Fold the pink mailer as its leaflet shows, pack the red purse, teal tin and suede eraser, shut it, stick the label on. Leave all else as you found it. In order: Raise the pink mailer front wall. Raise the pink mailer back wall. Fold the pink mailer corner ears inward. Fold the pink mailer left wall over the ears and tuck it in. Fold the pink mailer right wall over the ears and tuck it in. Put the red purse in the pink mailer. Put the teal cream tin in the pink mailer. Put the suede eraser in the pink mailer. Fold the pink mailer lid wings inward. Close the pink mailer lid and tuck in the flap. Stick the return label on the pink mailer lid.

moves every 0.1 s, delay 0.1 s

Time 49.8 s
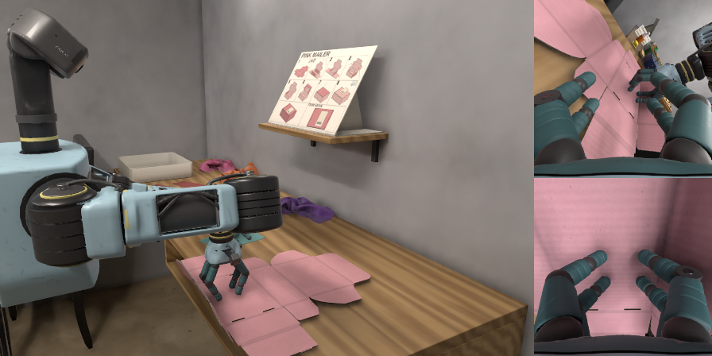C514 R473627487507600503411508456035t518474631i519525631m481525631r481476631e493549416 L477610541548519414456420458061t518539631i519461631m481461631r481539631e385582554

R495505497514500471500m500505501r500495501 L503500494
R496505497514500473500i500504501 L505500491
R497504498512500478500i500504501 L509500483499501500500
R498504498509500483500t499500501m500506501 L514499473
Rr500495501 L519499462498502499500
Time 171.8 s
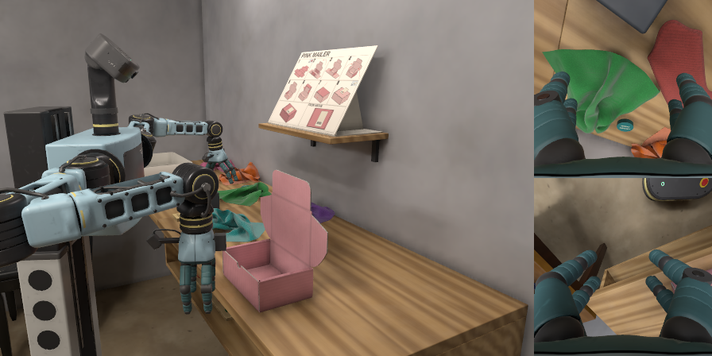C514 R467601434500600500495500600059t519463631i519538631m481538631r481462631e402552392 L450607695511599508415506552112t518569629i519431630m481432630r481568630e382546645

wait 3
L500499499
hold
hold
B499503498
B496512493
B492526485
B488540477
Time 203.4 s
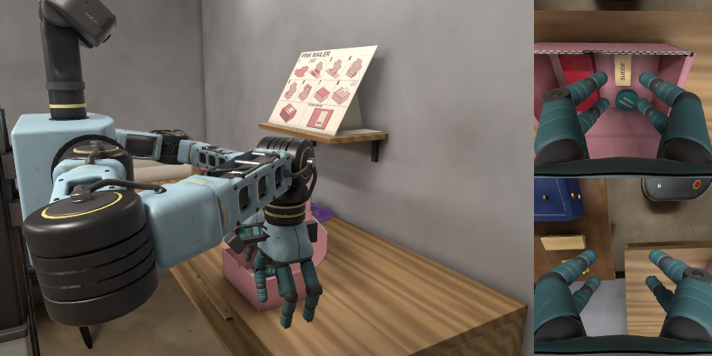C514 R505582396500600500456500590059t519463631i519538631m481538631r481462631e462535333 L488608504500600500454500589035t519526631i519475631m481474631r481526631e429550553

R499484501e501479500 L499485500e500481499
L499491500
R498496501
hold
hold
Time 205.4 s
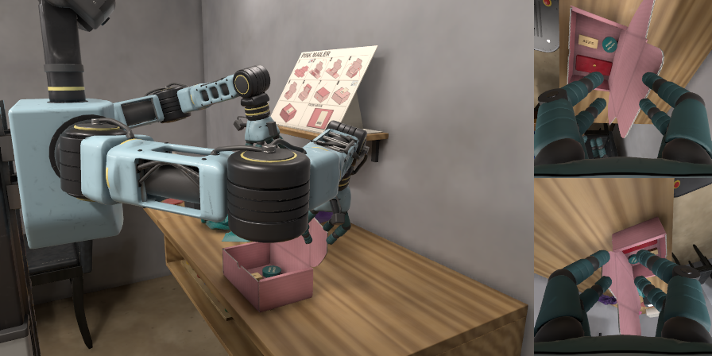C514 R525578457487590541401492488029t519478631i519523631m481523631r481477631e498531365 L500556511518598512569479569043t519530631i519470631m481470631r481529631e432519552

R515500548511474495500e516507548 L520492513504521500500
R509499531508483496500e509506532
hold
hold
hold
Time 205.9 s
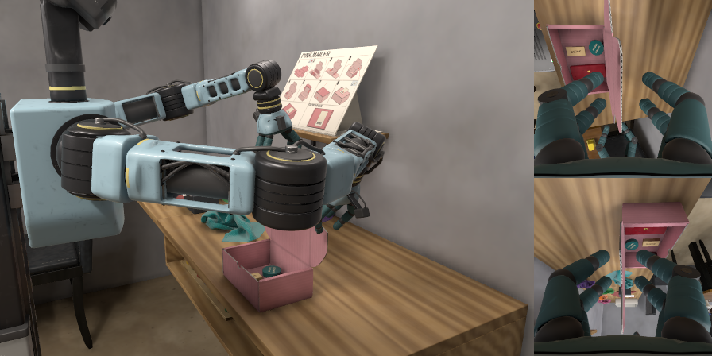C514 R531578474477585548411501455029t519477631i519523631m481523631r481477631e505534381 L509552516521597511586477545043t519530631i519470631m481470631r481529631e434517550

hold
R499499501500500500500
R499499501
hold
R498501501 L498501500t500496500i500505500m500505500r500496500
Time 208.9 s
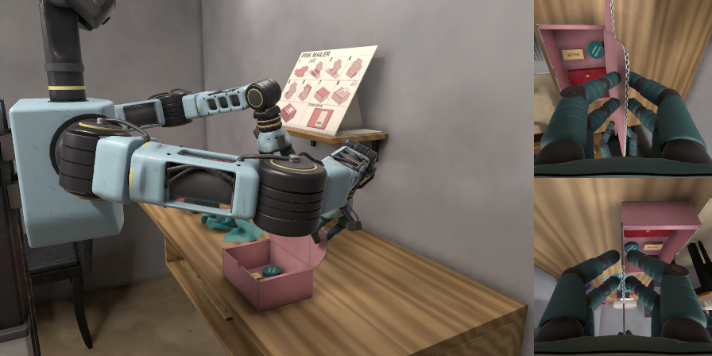C514 R529586480475585547411500454006t519490631i519512631m481509631r481489631e505538386 L509564516521597511586476545001t519508632i519490632m481489631r481511631e433522551

Rt500501500i500495500m500500499r500505500 Lm500501500r500495500
Rt500502499i500498499m500496498r500502499 Lt500494497i500507497m500505497r500497498
Rt500505498i500494497m500490496r500506497 Lt500490496i500512495m500509495r500492496
Rt500508496i500489494m500485493r500511494 Lt500488495i500516493m500515493r500488493
Rt500509496i500487494m500484493r500513494
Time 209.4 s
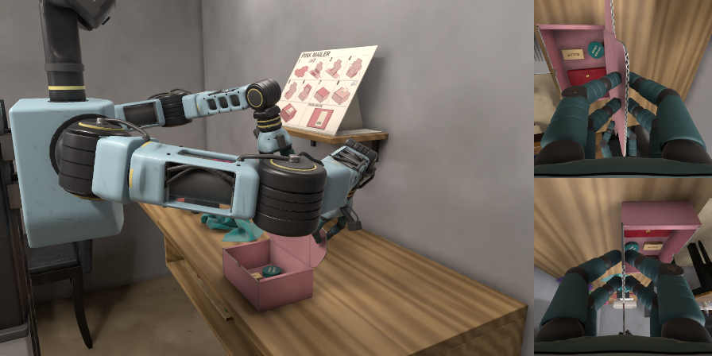C514 R529586480475585547411500454000t519492631i519508631m481508632r481492631e505538386 L509564516521597511586476545000t519507631i519492631m481492631r481508631e433522551

Rt500509496i500488494m500485493 Lm500513494
L493501497503500494500r500489495
Rm500486493 L484504493509500483500
L476509489514500473500
L473514487517500467500
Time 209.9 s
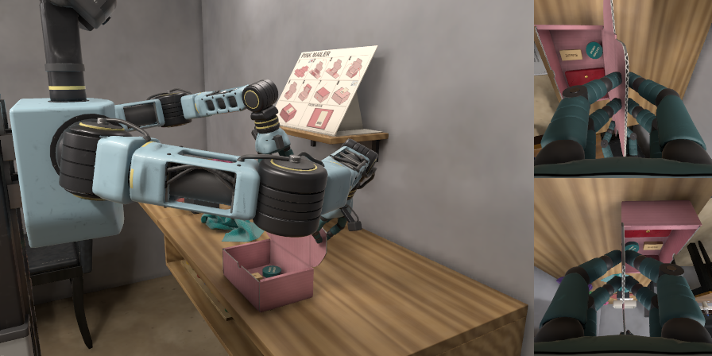C514 R529586480475585547411500454000t519493631i519507631m481507631r481493631e505538386 L508564516526596514585470544000t519506631i519492631m481493631r481507631e432522553

L474520488518501466500
R501499500500500500500 L478526489518501465500
L482530492517501466500i500512495m500510496r500487494
L486533494516501467500i500513495m500510496
L490527496513501473500
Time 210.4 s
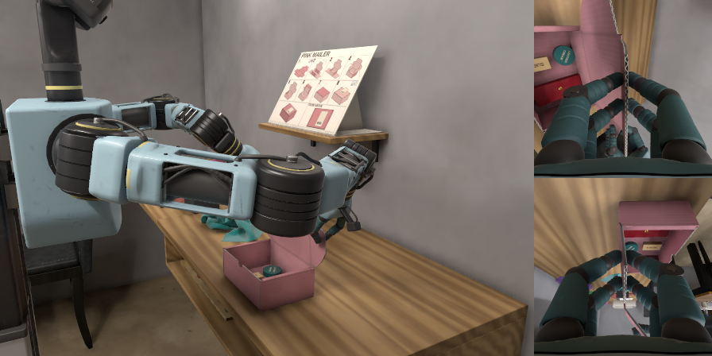C514 R528586480475585547412500453000t519493631i519507631m481507632r481493631e505538387 L500569512565568535560426531000t519508632i519494630m481495630r481509631e426526558

L493518497508501482500i500514494m500512494
hold
hold
hold
Li500515492m500514493r500488495
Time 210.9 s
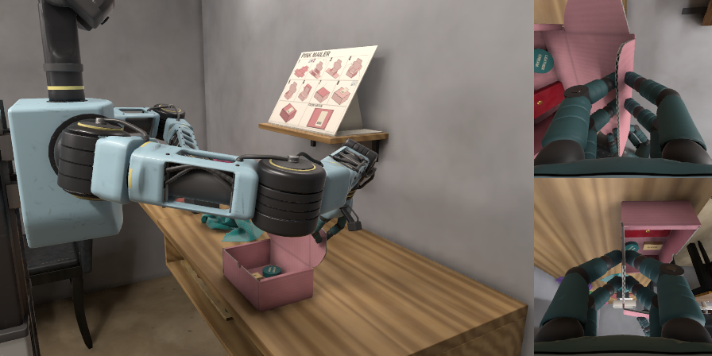C514 R529586480475585547412500453000t519493631i519508631m481507631r481493631e505538387 L498575511579545541540411520000t519508632i519493631m481493631r481508631e427532557

hold
L500497502496500506500t500494498i500508497m500507497r500494498
L501488504491499516500t500499500i500500501m500499500r500500499
L501478507487499524500t500502500i500498500m500498500r500502500
L500471510486500526500t500504500i500496500m500496500r500504500
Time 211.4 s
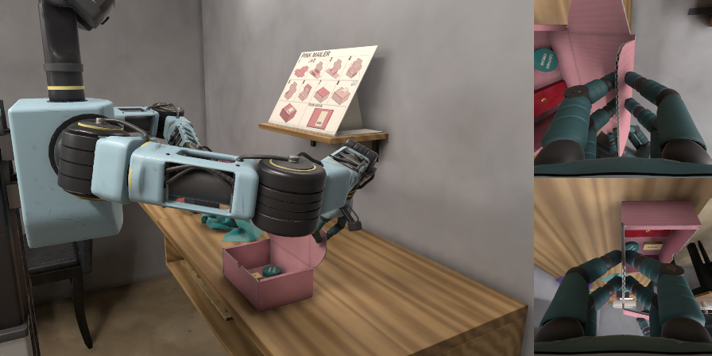C514 R529586480475585547412500453000t519493631i519508631m481507631r481493631e505538387 L498573511575553540547415524000t518509632i519492632m481492631r481509631e427531557

L494468510487501523500t500510499i500489499m500490500r500510500
L487469507490501516500t500514498i500487499m500488499r500514499
L482474510491501511500t500510499m500490500r500510500
L481480517488502509500t500504500i500495500r500504500
L484489528482503510500t500499500i500498500r500499500
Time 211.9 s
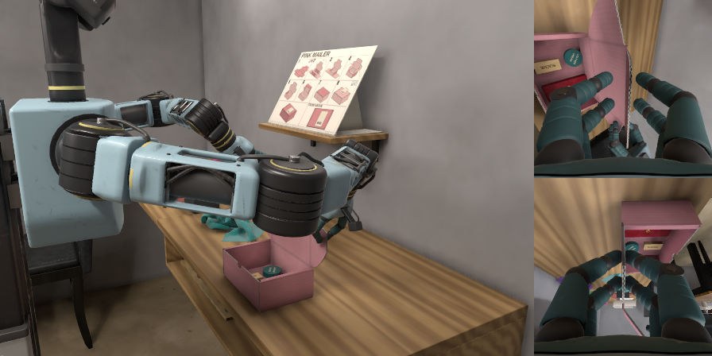C514 R529586480475585547412500453000t519493631i519508631m481507631r481493631e505538386 L494563515558576529567435535027t518523631i519480631m481480631r481522631e421523561

L488498540474505512500
L493509547468506513500r500499500
L497518550465506513500
L503526548463506513500
L509532545463506514500
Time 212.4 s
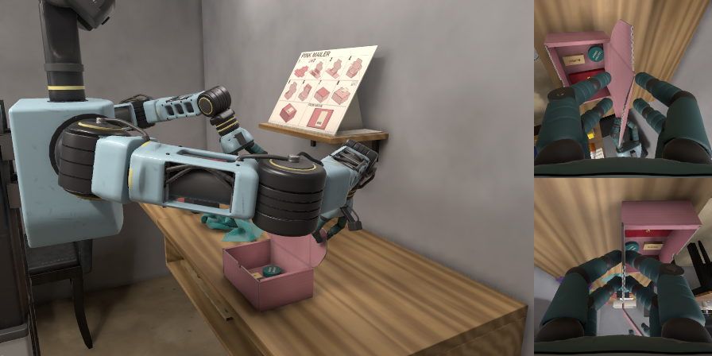C514 R529586480475585547412500453000t519493631i519508631m481507631r481493631e505538386 L491565530544590494579464549026t518521631i519479631m481479631r481521631e402527570

L513537537466505513500
L515538527473504511500
L514538512481503507500e522518493
L512537498e520515493
L509531491e513510495
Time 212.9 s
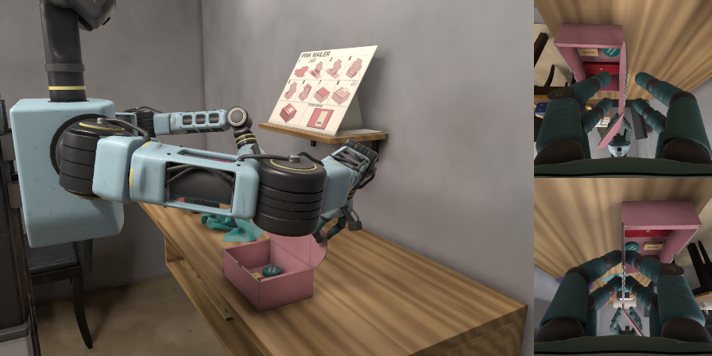C514 R529586480475585547412500453000t519493631i519508631m481507631r481493631e505538386 L496580541528586456586498551026t518521631i519479631m481479631r481521631e403535569

L505520490
hold
hold
L499501498500500500500
L499500499
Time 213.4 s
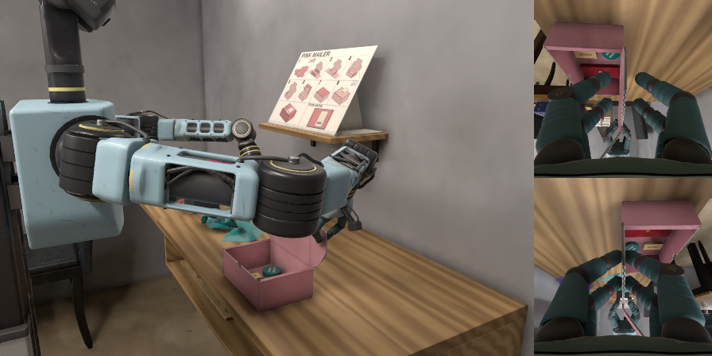C514 R529586480475585547412500453000t519493631i519508631m481507631r481493631e505538386 L498586538527585455586500551026t518521631i519479631m481479631r481521631e406538568

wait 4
L499499499
L499499498
hold
hold
hold
Lt500495500i500505500m500506500r500495500
Rr500513493
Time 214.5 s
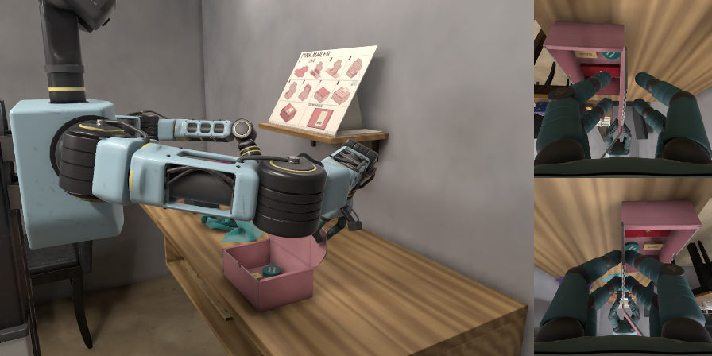C514 R529586480475585547412500453000t519493631i519508631m481507631r481493631e505538386 L498586538527585454586500551026t519521631i519479631m481479631r481521631e406538568

Li500505500m500506500
Lt500495500i500505500m500506500r500495500
Li500505500m500506500
Lt500495500i500505500m500506500r500495500
Lt500495500i500505500m500506500r500495500
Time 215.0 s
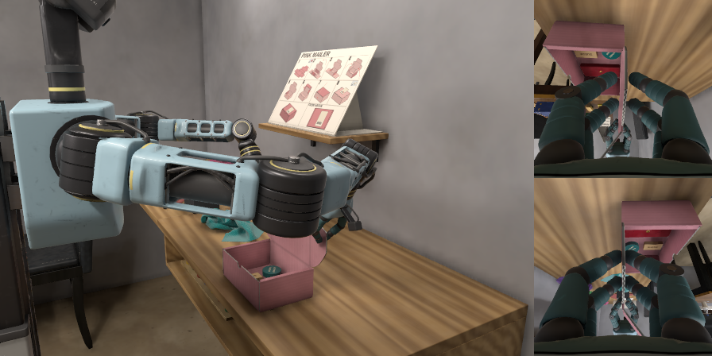C514 R529586480475585547412500453000t519493631i519508631m481507631r481493631e505538386 L498586538527585454586500551011t518513631i519487631m481488631r481514631e406538568

Lt500495500i500505500m500506500r500495500
Lt500495500i500505500m500505500r500495500
Lt500501500i500505500m500501499r500495500
Li500505500r500495500
Lt500496498i500504498m500507497r500496498
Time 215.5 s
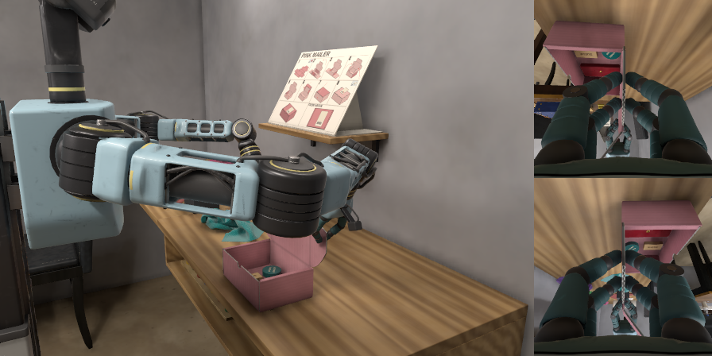C514 R529586480475585547412500453000t519493631i519508631m481507631r481493631e505538386 L498586538527585454586500551001t518509631i519492632m481492632r481509631e406538568

Lt500492497i500508495m500512495r500491495
Lt500489496i500512493m500516493r500487493
R498499499500502500500 L499499499500498500500
R495499498500512500500e498494488 L496499497500489500500t500492497
R491499497500524500500 L493499495500479500500
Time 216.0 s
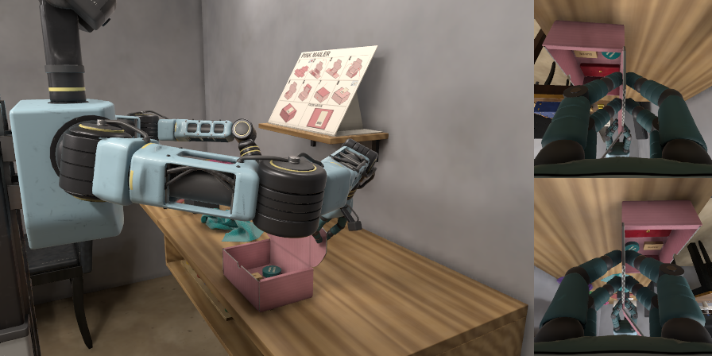C514 R529586480476585547411500454000t519493631i519508631m481507631r481493631e505538386 L498586538528585455585500552000t518508631i519494631m481493631r481507631e406538568

R487499496500533500500 L491499492500471500500
R485499496501538500500 L490499491499467500500
R484499498501540501500 L491499490499464500500
R485499500501540502500 L492499489498463501500
R485499501501540503500 L493500487497461501500
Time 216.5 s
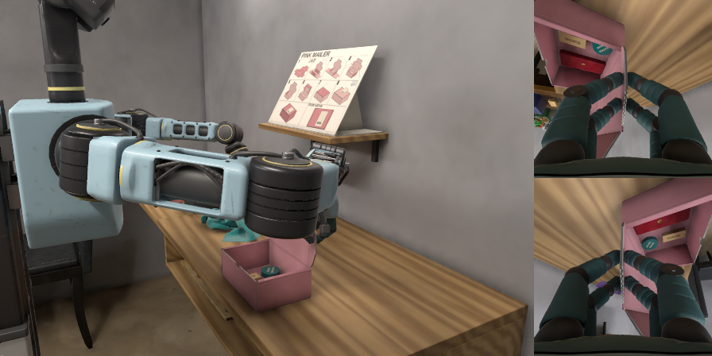C514 R525586479499585553400500498000t519493631i519507630m481507631r481493631e503535377 L495586536543585469558500581000t518509631i519494630m481493631r481507631e398536570

R485499503502540504500 L494500487496460501500
R485499504502541504500 L496500486496460500500
R486499506503541504500 L497500485495459500500
R487500507504541503500e505502519 L499500485495459499500
R487500508505541503500e506503523 L499500485495459498500
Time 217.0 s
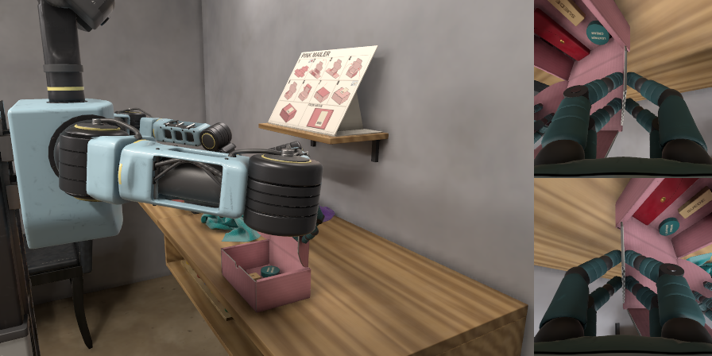C514 R520586480523585548413496550000t519493631i519507630m481507631r481493631e503534377 L493586531552585491509505599000t518508631i519494630m481493631r481507631e396536571

R487500508507540502500e506504525 L499501485494460495500
R486502507510538500500 L498502484494462492500
R482505503513531493500 L492506484498469485500t500491496i500510495m500516492r500489495
R478510497516522485500 L486511484503478478500e502519496
R475516491518512476500 L479516484509488471500
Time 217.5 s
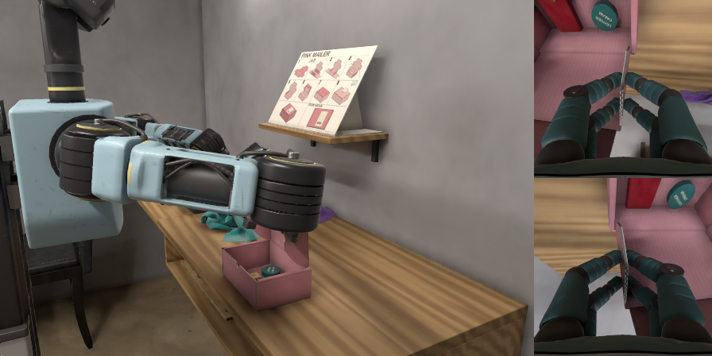C514 R516587482543581540445489582000t519493631i519507630m481507632r481493630e505537385 L493587526558581512464511593000t518508631i519494630m481493632r481507630e402539569

R473521488519505470500 L475521485513495467500
R474525487519499467500i500489495m500485493r500511495 L474525487517501466500
R476529486518495465500 L475528488519504466500
R479532486516493464500e487538501 L477531490521507467500e485536489
R482532487513493464500 L479532491522508469500e491533488
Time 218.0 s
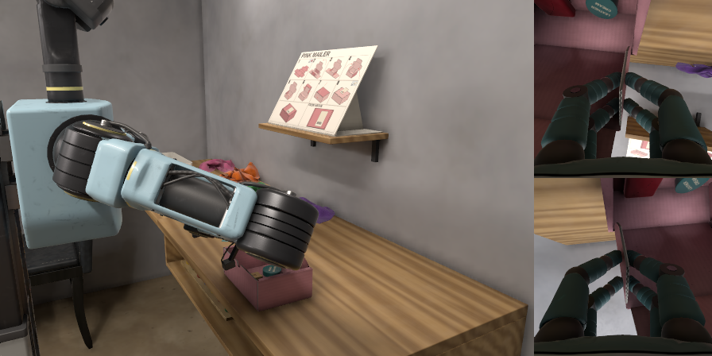C514 R506595478573543553446490583000t518493631i519507631m481508632r481494630e502549385 L484595521585543530463510592000t518508631i519494630m481492632r481507630e397551567

R485526490510494472500 L483525492518507476500
R490518493506495481500 L488517494512505484500
hold
hold
R498502498
